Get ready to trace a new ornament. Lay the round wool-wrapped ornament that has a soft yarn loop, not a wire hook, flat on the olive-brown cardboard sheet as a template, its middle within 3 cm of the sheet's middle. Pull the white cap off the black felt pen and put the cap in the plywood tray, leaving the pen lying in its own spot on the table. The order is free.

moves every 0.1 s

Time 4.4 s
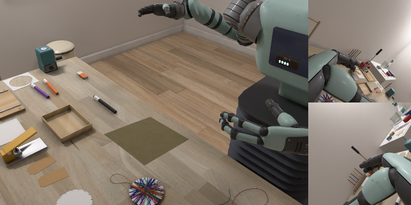C535 R502574489473492404404503527081t513490603i518589604m503590605e602611535 L545575349460503592592495540081t513510603i518411604m503411605e647611321

R501499501 L501499501
R501502500e501498502 L500503500e502499496
R500510499e503499503 L500511499e505501490
R499518499501500499500e503506500 L500520498501500499500e506507486
R499523499e503514495 L500524499e505512486
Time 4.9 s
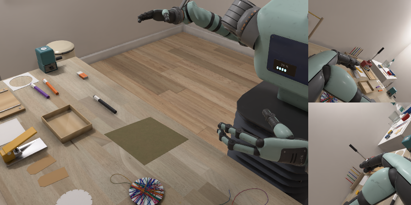C535 R502581489473493404404504527081t513490603i518589604m503590605e603612536 L545582349460503592591494540081t513510603i518411604m503411605e649613318

R500523500e503518492 L500523500e504513487
R502518501499500501500e502519491 L502517501499500501500e503511487
R503510503e501517493 L503508503e502507485
R503501503499500501500e500509497 L503499503e501499489
Re500502499 L502495502e500497496
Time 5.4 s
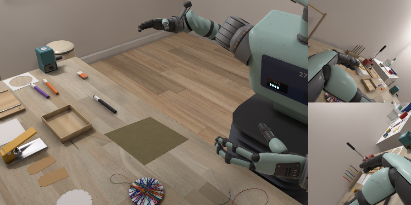C535 R502588489473492404404504527081t513490603i518589604m503590605e604620532 L545588349460503592591495540081t513510603i518411604m503411605e651617311

Le500499501
R502500501
hold
hold
Ri499500500m500493500
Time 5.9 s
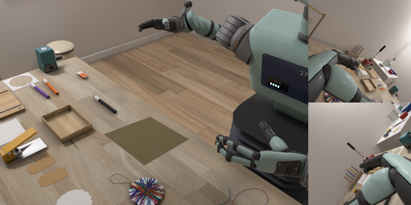C535 R502588489473492404404504527081t513490603i518589604m503590605e604620532 L545588349460503592592495540081t513510603i518411604m503411605e651616311

R501499501i497500500m500474495
Ri496500500m501455478
Ri496500500m502456461
Rm501474463
Rm500492481
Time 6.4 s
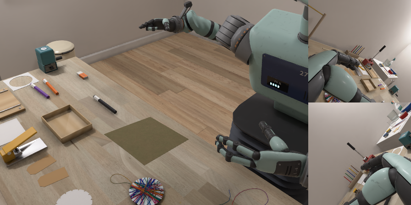C535 R502588489473492404404504527061t513490603i513588604m505538567e604620532 L545588349460503592592495540081t513510603i518411604m503411605e651616311

Rm501498492
hold
hold
Rm500500499 Li499500500m500507500
Li497500500m500525495
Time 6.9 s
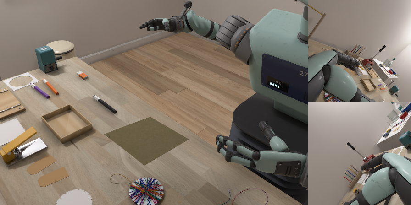C535 R502588489473492404404504527060t513489603i513588604m505536563e604620532 L545588349460503592592495540081t513510603i517411604m503415605e651616311

Li496500500m501545478
Li496500500m502544461
Li498500500m500527464
Lm500508481
Lm501502492
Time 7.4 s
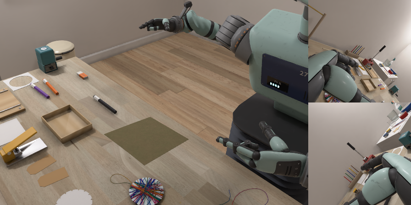C535 R502588489473492404404504527060t513489603i513588604m505537563e604620532 L545588349460503592592495540061t513511603i513411604m505463566e651616311

hold
R500500501500499500500t500503501i500497501 L500500503499500501500t500497501i499503501
R495504500502497501500t500508501i500492498 L495504510498500500500t500492501i499509501
R488509498505494502500t500511497i500488493 L489508519497500499500t500489501i500512501m500500499
R481514498507491502500t500512493i500488489 L483513529495500498500t500488500i500512500
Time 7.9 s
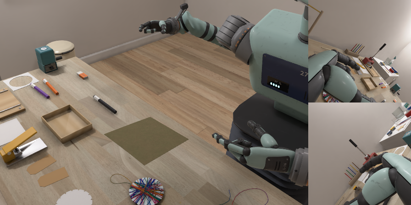C535 R499591488480496402402501520044t513499603i513576601m505537563e600623533 L541591355460507592592495540046t513502605i513422605m505464563e648616311

R478518498508489502500t500511488i500490488 L479517536493500498500t500489500i500511500
R477519497509489502500t500510489i500490493 L477518539493500498500t500488500i500512500
R476520496510489502500t501511492i501490496 L477519540493500497500t500486500i500512500
R476520495510488503500t501511496i501492499 L477519540493500497500t500488500i500510500
R476519495509488503500t500507499i500497500 L477519540493500498500t500495500i500505500
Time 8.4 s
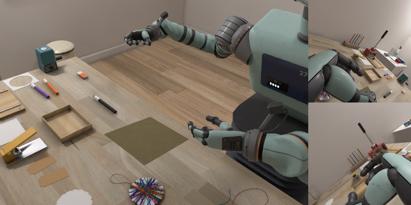C535 R486603486502512401400494497021t514516591i514561591m505537563e579627537 L528603377462520590592496540020t513484605i513438605m505464562e630619314

R476519496509488502500t500504499i501493498m500500499 L476519540493500498500t501483497i502517496m500500498
R476519496510489502500t500499500i500499500m500500499 L477518540492500498500t500499500i500501500m500499500
R476519495510489503500t501500500m499500500 L477519540492499498500t500494499i500507499
R477519494510488503500t500501500i500498500m500500501 L477519540493499497500t499505501i499493502m500500501
R477519494510488503500t501510497i502490496m500500498 L477519540493500497500
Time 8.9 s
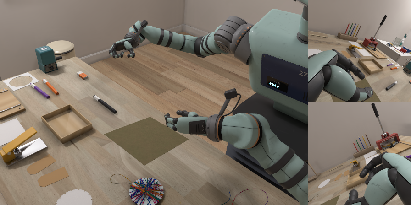C535 R474614483522528406404492475018t514518591i514559591m505537562e557626537 L516613396463532587592498540011t513477604i513445605m505463562e609628328

R476519494510489503500t500503499i500498499m501500500 L477519540493500498500
R476519494510489503500t500499500i499504501 L477519540493500498500t500502500
R477519494510489503500m500500501 L477519540493499498500
R477519494510488503500 L476519540492499498500
R477519494510488503500t500499501e458494480 L476519540492500497500
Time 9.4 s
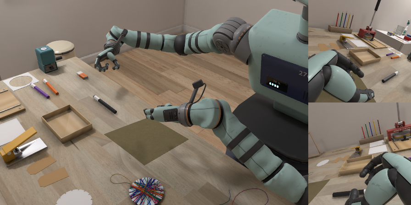C535 R461627481540545420413493452016t514519590i514559591m505536562e535621532 L502625418465545582592499539017t513481604i513441606m505463562e593630346

R477518494510489503500e458497474 L477520540493500497500
R477518494510489503500e460494473 L478519539493499498500e475486534
R479516494509490503500e462492471 L480516536494499498500e474476528
R483514495508491503500e467494471 L483514530495500498500e476473524
R488509496507493502500e474493476 L487510523495500499500e481475520
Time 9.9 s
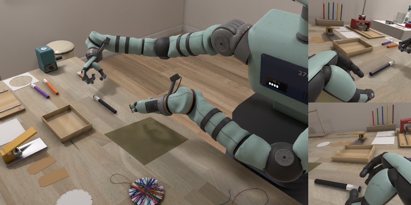C535 R448639478554559440426499433016t514519591i514560591m505536562e515618517 L489637439468557576592500539017t513481604i513441606m505463562e579621363

R492506497505496502500 L491506515e487481515
L496502507
hold
R502498500501500500500
L502498500
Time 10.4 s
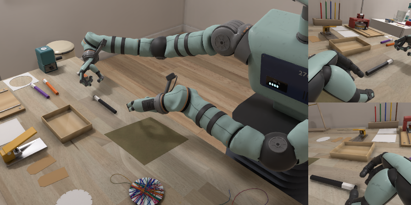C535 R446640478555562443428501431016t514519591i514560591m505536562e511617513 L487638442468558575592500539017t513481604i513441606m505463562e576617367

hold
L502498500499500500500
hold
R503497499
R504496499
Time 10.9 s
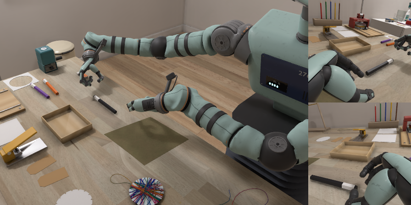C535 R446640478554562443428501431016t514519591i514560591m505536562e511617513 L487638442468559574592501539017t513481604i513441606m505463562e576616367

R503496500
hold
hold
R502498499
R502502495501500502500
R503506491502500503500
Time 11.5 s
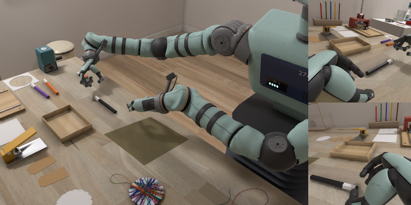C535 R447641476553563444428500431016t514519591i514560591m505536562e512617514 L487638442468559574592501539017t513481604i513441606m505463562e576616367

R503509488503500504500
R502511486504501504500
R502513487504501504500
R503514488503500504500
R503513491502500502500
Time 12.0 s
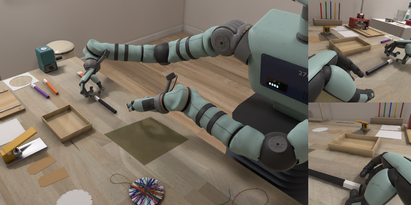C535 R447649470549570448427500431016t514519591i514560591m505536562e514623513 L487638442468559574592501539017t513481604i513441606m505463562e576616367

R503510495
R503507498
R503505499
hold
hold
Rt499499500i500500501 L500499500
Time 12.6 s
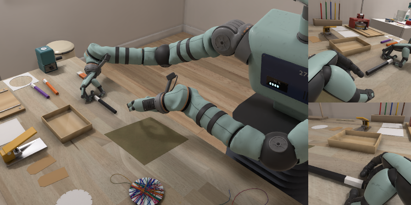C535 R448652469549570448427500431016t515519590i514560591m505536562e515625512 L487638442468559574592501539017t513481604i513441606m505463562e576616367

hold
Rt499503500i500498501
Rt499505500i500496501
hold
Ri500496500
Ri500496500
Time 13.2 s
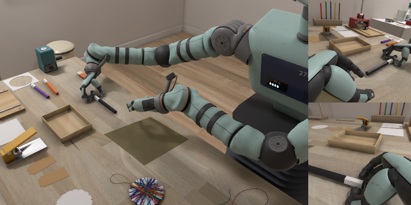C535 R448652468548570448427499432011t515523590i515557591m505536562e515625512 L487638442468559574592501539017t513481604i513441606m505463562e576616367

Rt499502500i500496500
Ri500496501
Rt499503501i500496501
Ri500496501
Rt499504500i500495500
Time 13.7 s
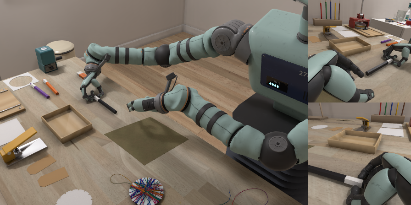C535 R448652469548570448427499432007t515525591i515552591m505536562e515625512 L487638442468559574592501539017t513481604i513441606m505463562e576616367

Ri500495500
Rt500502498i501497498
Rt500511494i502490494m500500498
Rt502518489i504483488m500500497
Rt502520488i504482488
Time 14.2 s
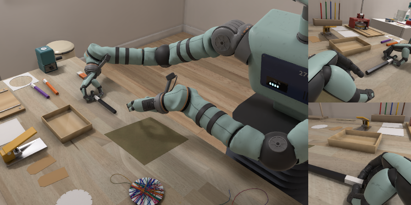C535 R448652469549570448427500431002t516527589i516548590m505537560e515625512 L487638442468559574592501539017t513481604i513441606m505463562e576616367

Rt502521488i504482489m500500497
hold
Rm500500497
Ri504482488
R502500500
R502496500m500500498
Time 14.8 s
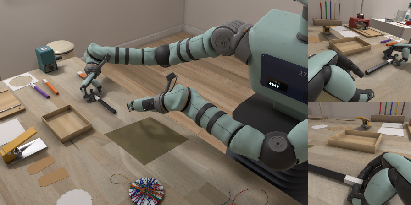C535 R448652469549570448427500431002t516528590i515548591m505537556e515625512 L487638442468559574592501539017t513481604i513441606m505463562e576616367

R504492500500501500500
R510489499500503501500t502519488i504483489m500500498
R518490498500505501500t502515491i503487492m500500498
R525493498500508500500t501514492i502488493m500501498
R531496497500510499500t502516490i503486491
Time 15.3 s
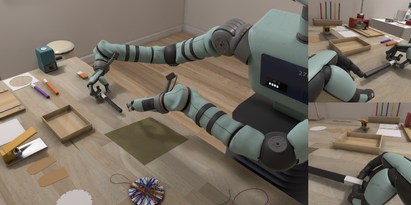C535 R456649468543571444421500439002t515528591i516548591m505537553e524627519 L487638442468559574592501539017t513481604i513441606m505463562e576616367

R536498497499512499500t502518489i503485490
R538499497499513500500t503520487i503483488e545517515
R535498496499512500500t503521486i503482487
R531499497499509500500t503523485i504480487
R523502498499507500500
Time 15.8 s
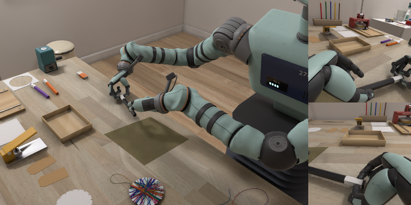C535 R473649466529571436409499458002t515528591i516548591m505538553e547634528 L487638442468559574592501539017t513481604i513441606m505463562e576616367

R516506498499505499500
R509507499500502499500
R504506500t503520487i503483488
Rt503516491i503487492m500501499
Rt502513493i502489494
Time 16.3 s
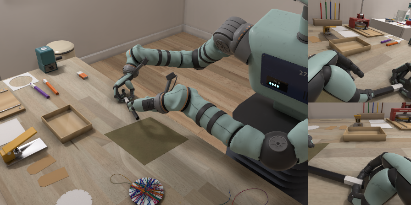C535 R476652466528571435408500461002t515528591i515547592m505538552e553637528 L487638442468559574592501539017t513481604i513441606m505463562e576616367

Rt502515491i503487492
Rt502517490i503485491
Rt503520487i504483488m500499501 L501499500
Rt503522486i504481487 L502504498e499499499
R501500499t503523485i504480486 L502510497e500499498
L501514496501500499500e499498498
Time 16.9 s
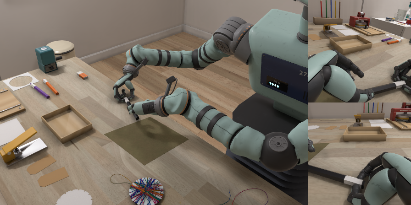C535 R476652466528571435408500461002t515528591i516547592m505538552e553637528 L487641442468559574592501539017t513481604i513441606m505463562e576616366

L501517496e499497498
L501515497e499498500
L501512498e499499501
L501508499e499498502
L501505499e498497502
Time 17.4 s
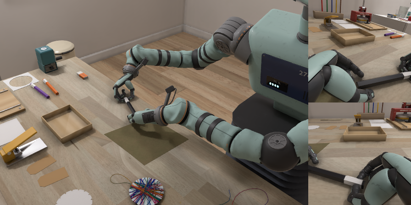C535 R476652466528571435408500461002t515528591i516547592m505538553e553637528 L487649440468558575592499539017t513481604i513441606m505463562e576616366

Le498497501
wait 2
Li499500499
Lt499497500i499504499
Lt499492500i499507500
Lt499493500
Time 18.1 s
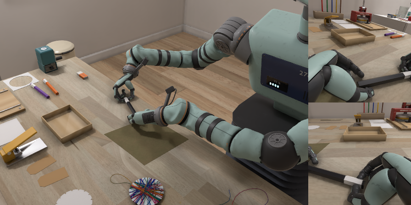C535 R476652465528571435408500461002t515528591i516547592m505538553e553637528 L487649440468558575592500539012t514477604i513442606m505463562e575615365

Lt500485496i501515496m500500499
Lt503472488i505530486m500500497
Lt504464480i507536478
Lt504468482i507530482m500500497
Lm500500497
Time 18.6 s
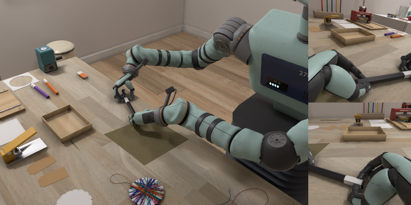C535 R476652465528571435408500461002t515528591i516547592m505538553e553637528 L487650440468559575592500539000t514469603i513451604m506463559e576615366

hold
Lm500500497
hold
R501500500
R500500502 L501501500m500500498
R499500504 Le498497502
R498500507 L501502500
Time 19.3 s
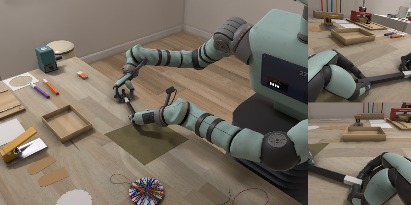C535 R476652466528571435408500461002t516528591i516547592m505538553e553637528 L487650440468558575592500539000t515469603i513451604m506463555e575615366

R496499510 Lt502470483m500499498
R495498513
R495498512
R495497511t503519487i504483488 L501501500e498497501
R496496511t502515490i502487491m500501499 L501500500e497494501
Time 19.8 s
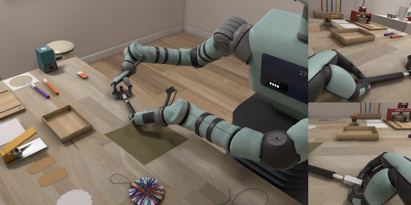C535 R473651472528571435408500461002t516528591i516547592m505538553e552635529 L487650440468558575592500539000t514469603i514451604m506462553e575614365

R497496510t502512493i502490494 L501499500e497493501
R498496507 L501498500e497493501
R499497504 Le498495501
Lt503472485i506528484
Lt501478489i504522489m500500499
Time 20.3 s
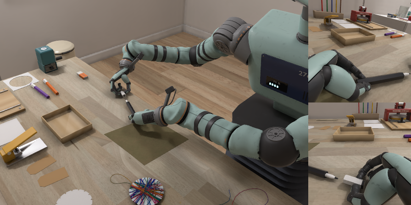C535 R472651475528571435408500461003t516528591i517548592m505539552e551634530 L487649440468559575592499539000t514469603i513451604m506462553e574611365

Lt500485494i503515494
Lt500488496i502513495
hold
L502498500m500500501
R501499500 L503498500t501481492i503519492
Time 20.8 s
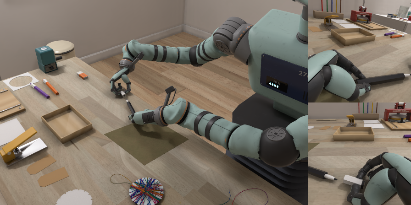C535 R472651475528571435408500461003t516528591i517548592m505539552e551634530 L487649440468559575592499539001t513470603i513450604m506462552e574611365

Lt501486495i503513495
L502498500i502513495
hold
hold
R497491496 L501498500t501492497i500507497
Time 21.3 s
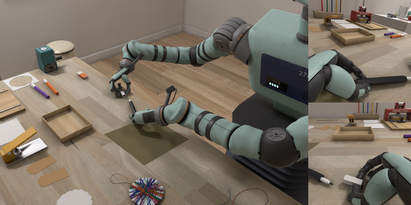C535 R472651475528571435408500461003t516528591i517548592m505539552e551634530 L488649440468559575592499539001t512470603i515451604m506462553e574611365

R493483492 L501497500t500499500i501501500e497494501
R489477487 Lt500501500i501499500e497491501
R485474482 L502496500t501502500i501499500
R477475473500499501500e465492490 L502493498t501502500i501498500
R470480466e457493482 L503489496t500502500i500498500e498491495
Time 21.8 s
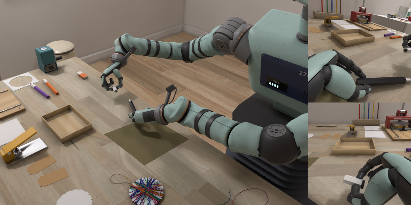C535 R464640466528571435408500460003t516528591i517548592m505539552e539629529 L488648440468559575592500539005t513473604i515448605m506462553e573609364

R466488462501499501500t502513493i501489493m500499501e455494476 L504482491t500509500i500491500m500501503e499489489
R464494460501499501500t502515492i501487492 L507476485t500515501i498485501m500501506
R464498459501499501500t503517490i503485490 L510477471500499501500t500518501i498482501m500502506
R465498460t503519488i504484489 L513481459i498488500m500500506
R465499460501499502500t503521487i504482488 L514489452500499501500t500508500
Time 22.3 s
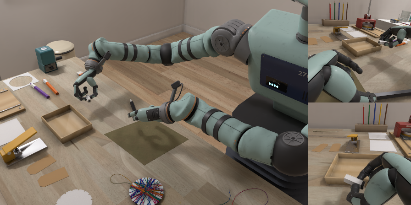C535 R444637445531571437410501457002t517528591i515547592m505538553e516625514 L491638428467559574591500541030t512490605i514430606m506464559e576603350

R465502461t503523485i505481486 L514496450500499502500m500499503e521496460
R470510466501500502500 L514500449500499502500e523496462
R477518474 L514501449
R488523484501500501500i505480485 L514500449499499501500
R497523493 L515500449499499502500
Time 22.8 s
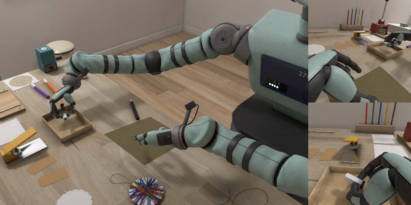C535 R429645429531573439411500455001t518529591i515548592m505538553e504624494 L498637400463558573590503543035t512493605i513429605m506463562e590602329

R501517498 L515500449500499502500e528492472
R501509500 L514500449500499502500
R502504500t501520487i505481486 L514500449
Rt500516491i504485490m500501499 L514501450499499501500
Rt499512494i502488493 L512500456
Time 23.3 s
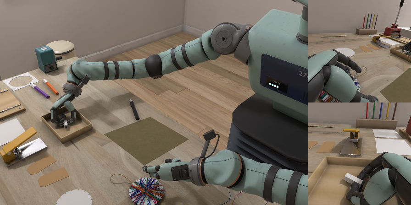C535 R429651428530573439410500455002t518528591i515548592m505538552e505627492 L506638372460558571589507545035t512493605i513428605m506463562e606597315

Rt499511494i502490494 L510500463500499501500
L508499473
Rm500500501 L506499482500500501500
L503499490
R501498500
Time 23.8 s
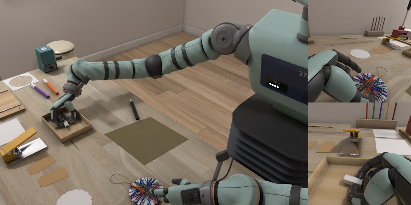C535 R429651428530573439410500456003t516528591i517548592m505538552e505627492 L509639358458557571589508545035t512493605i513428605m506463562e613595311

hold
hold
Rt501509496i500491495
R501497500t500503499i500497499
R501496500t500499500i500501500
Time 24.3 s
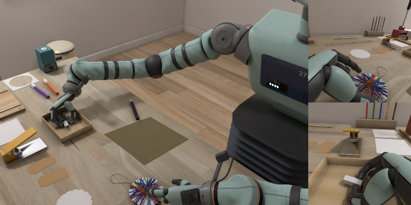C535 R429651428530573439410500456003t516527591i517548592m505538553e505627492 L509639358458557571589508545035t512493605i513428605m506463562e613594311

R502495500t500499500
R502493500t500498500i500502500
R502489501t500498499i500502499
R503480501t500495499i500507499m500499501
R506472504t499494500i499508499m500499505
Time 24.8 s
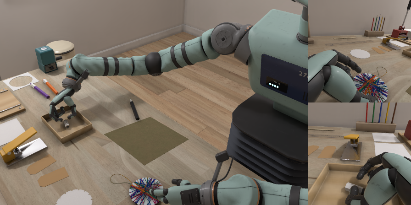C535 R429644429530573439410500456010t516523591i517553592m505538553e504625494 L509639358458557571589508545035t512493605i513428605m506463562e613594311

R517472513501502501500t499497500i498506500m500498506e507495521
R528477523503503501500m500499506e517499535
R536487528503503501500i498500500m500500505e524500541
R539497530503503501500t499501500e530502540
R540501531504503501500m500500502e534503537
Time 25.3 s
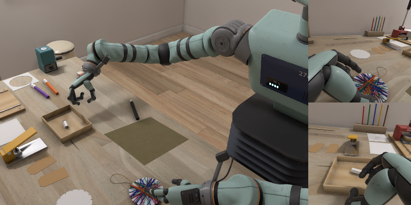C535 R446637442524578442408499461013t515521591i514557591m505537561e515624513 L509639358458557571589508545035t512493605i513428605m506463562e613594311

R541503532504504501500m500500501
R540503532504504501500m500500501
R540503532504503501500
R540504531504503500500e541503523
R539503531504503500500e541503519
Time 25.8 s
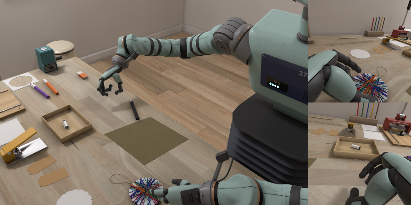C535 R467640460517582446405500469013t514522591i514557591m505537562e537625531 L509639358458557571589508545035t512493605i513428605m506463562e613594311

R535502528503503501500
R529502523503502501500
R522502517502501500500 L501498500
R515501512501501500500
R508500507
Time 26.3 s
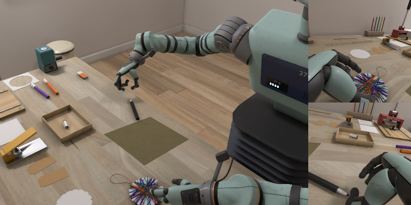C535 R479642470514585449404499473013t514522591i514557591m505537562e555625537 L509639358458557571589508545035t512493605i513428605m506463562e613594311

hold
hold
hold
R503500495505500501500
R505503489509500502500
R506505485512500503500
